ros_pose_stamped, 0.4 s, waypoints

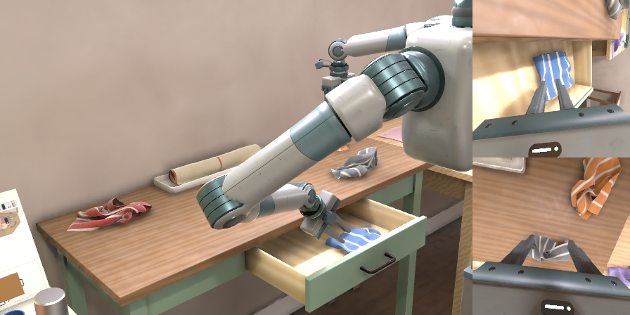R 707 -348 1029, 0 0 -100, -1 -100 0, 88. L 382 2 813, -1 -70 -71, -1 -71 70, 25. Base. Camera -589 1182 1622, 73 -59 -34, -64 -77 -4
right_pose: {position: {x: 0.7075, y: -0.3483, z: 1.0287}, orientation: {x: -1.000, y: 0.004, z: 0.001, w: 0.001}}
right_gripper: {position: 0.0884}
left_pose: {position: {x: 0.3818, y: 0.0018, z: 0.8130}, orientation: {x: 0.925, y: -0.005, z: -0.001, w: 0.380}}
left_gripper: {position: 0.0251}
base: {forward: 0.0000, left: 0.0000, turn_left: 0.000}

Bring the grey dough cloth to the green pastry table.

right_pose: {position: {x: 0.7076, y: -0.3483, z: 1.0286}, orientation: {x: -1.000, y: 0.004, z: 0.001, w: 0.002}}
left_pose: {position: {x: 0.3807, y: 0.0051, z: 0.8162}, orientation: {x: 0.925, y: -0.006, z: -0.002, w: 0.381}}
base: {forward: -0.0001, left: 0.0000, turn_left: 0.000}
